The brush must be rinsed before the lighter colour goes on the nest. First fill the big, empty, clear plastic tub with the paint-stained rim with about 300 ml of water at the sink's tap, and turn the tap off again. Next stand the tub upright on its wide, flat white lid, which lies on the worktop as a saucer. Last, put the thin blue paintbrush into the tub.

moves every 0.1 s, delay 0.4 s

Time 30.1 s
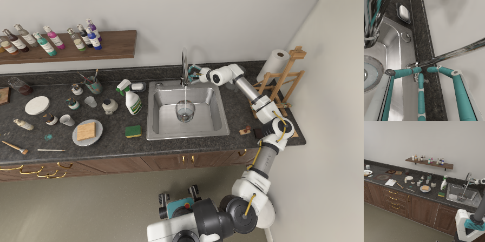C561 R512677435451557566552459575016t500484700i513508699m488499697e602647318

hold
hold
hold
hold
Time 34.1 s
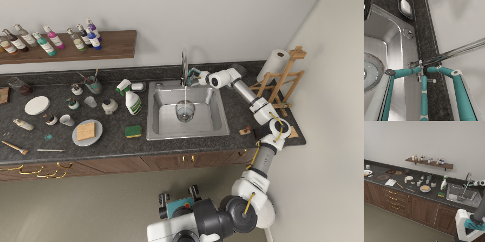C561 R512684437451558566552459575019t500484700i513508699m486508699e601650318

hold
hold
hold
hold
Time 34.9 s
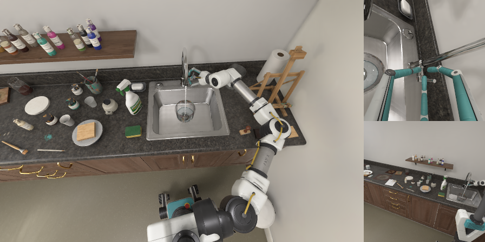C561 R512684437451558566552459575019t500484700i513508699m486508699e601650318

R498494507
R498491512
R497490516
R497490518
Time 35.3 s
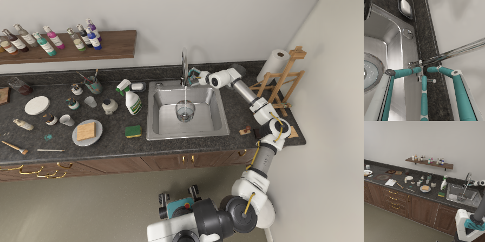C561 R512684437451558566552459575019t500484700i513508699m486508699e601650318

R498490520m501506501
R498491522m500508502
R498493524m503514502
R498495522m503516503
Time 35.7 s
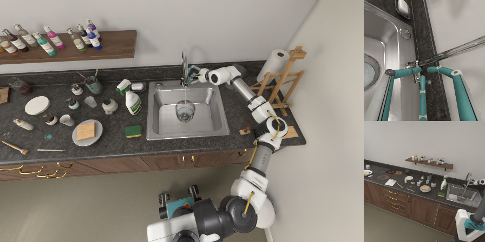C561 R511682441451558565552459575019t500484700i513508699m485501698e599650321

R498497520m503518503
Rm503519503
R499498508m500517503
Rm501524503
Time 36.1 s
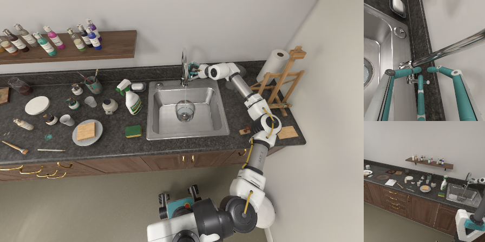C561 R511680448451558565552460575019t500484700i513508699m484497698e593650324

Rm501526504
Rm501529504
Rm500530504
R502498503t500495500i505503501m495535504
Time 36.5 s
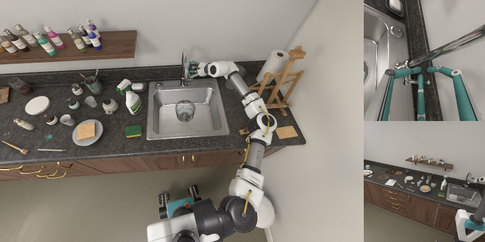C561 R511680451451558565552460575019t500484700i513508699m485495697e589651327

R506498498t500489500i510506500m488541503
R514499490t500485500i514508500m481546502e519501490
R526499479t500483500i515509500m472547500e534501480
R536500470t500483500i515509500m464551498e542501475
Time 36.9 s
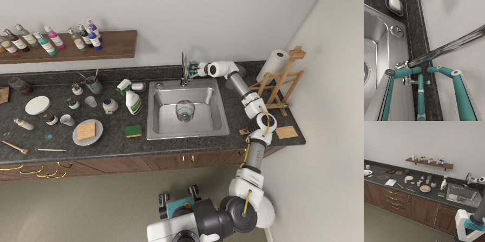C561 R511680451452559565553460575019t500483700i514508699m485496697e589651327

R545502461t500483500i515509500m452551496e549502468
R535508454500500500500t500484500i515509500m473516497e546503466
R523513449499501499500t500484500i515509500m496488502
R513518446498501498500t500483500i515508500m502483504
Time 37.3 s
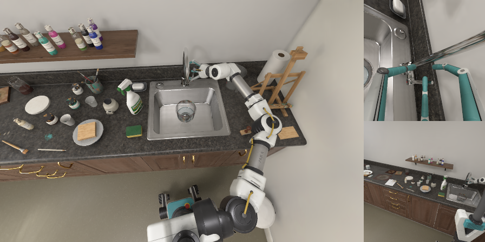C561 R518680445452558566552459575070t500461700i532519699m467534699e600650321

R503525446497502498500t500483500i515508500m496487503
R496531447496502497500t500483500i516508500m489496502
R491534449495503497500t500483500i515509500m486502501
R489536450495503497500t500483500i515509500m486507500
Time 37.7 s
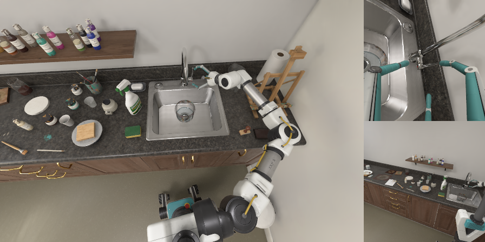C561 R525683432452558566553459574112t500442700i549529700m443546697e609650312

R487537451495504497500t500484500i515509500m486508500
R484539453496503498500t500488500i512507500m488507500
R482542455496503498500
R479544460m498501500e500506500
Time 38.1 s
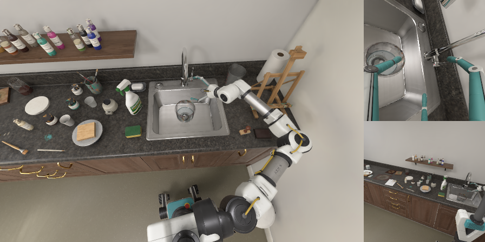C561 R524695413457562565554461574154t500416700i572542700m428542700e619651303

R477543466
R478538474
R482530481
R488519488
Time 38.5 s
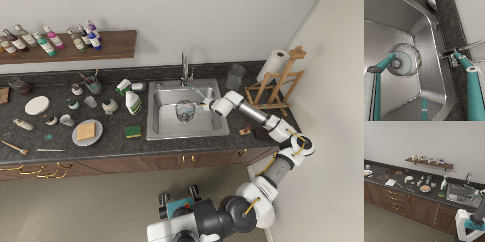C561 R520707400460565564556462574175t500404700i584549700m416549700e621653301

hold
R497503496
hold
hold
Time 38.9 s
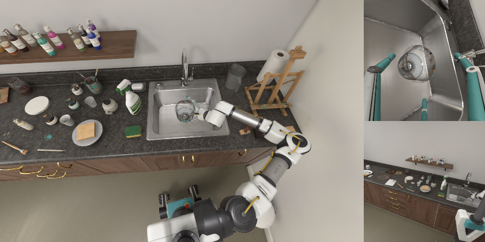C561 R514719392460566564556463574175t500404700i584549700m417548700e619655303

hold
R496504503
R493510508
R489520514
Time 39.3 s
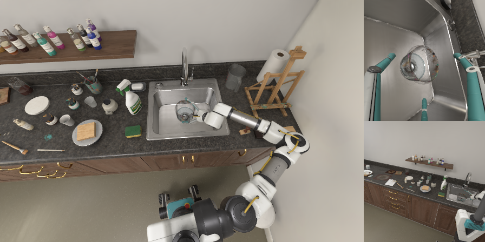C561 R513721391460566564556463574175t500404700i584549700m417548700e619656303

R486527520
R484531523
R483532525
R482532525e474513522
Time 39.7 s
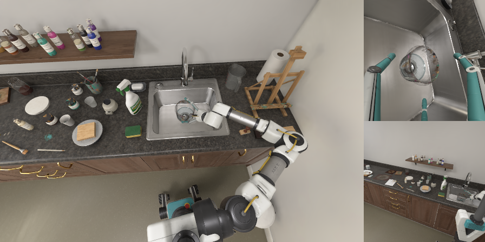C561 R512723393460566564556463574175t500404700i584549700m417548700e618656305

R483530525e474511521
R485525522
R487520518
R490516513
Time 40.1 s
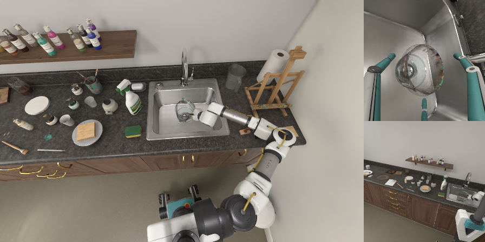C561 R507734400460566563556463574175t500404700i584549700m417548700e611660311

R492511511
R494507507
hold
hold
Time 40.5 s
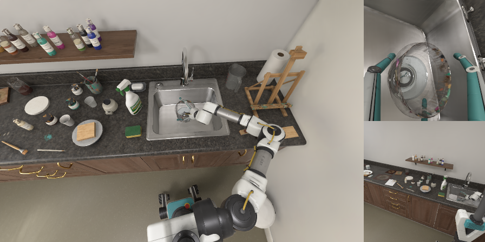C561 R502743408460566563556463574175t500404700i584549700m417548700e602664318

hold
hold
Rt500505500i495497500m505497500
Rt500511500i490494500m510494500
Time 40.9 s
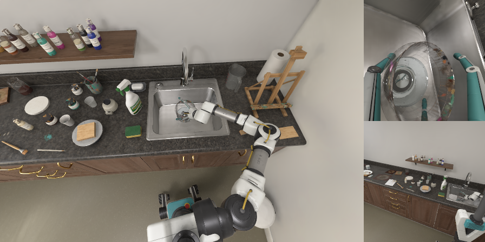C561 R501745410460566563556463574175t500404700i584549700m417548700e600665319

Rt500511500i491495500m510494500
Rt500510499i491495499m509495499
Rt500497500i491495499m499500500
Ri491495499
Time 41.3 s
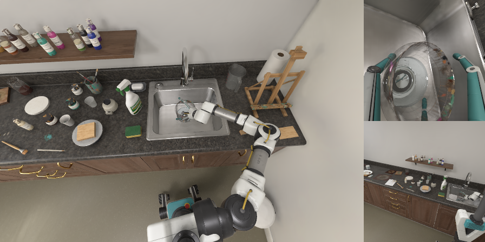C561 R501745410460566564556463574172t500407700i580546700m420546700e600665319

Rt500508502i497498502m509493503
Rt500517502i492495503m518489503
Rt500520502i485492503m524486503
Rt500516502i483490502
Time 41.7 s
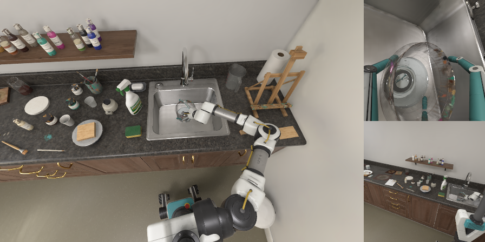C561 R501745410460566564556463574157t500412699i568539699m424544699e600665319

Rm521483504
Ri484491503
hold
hold
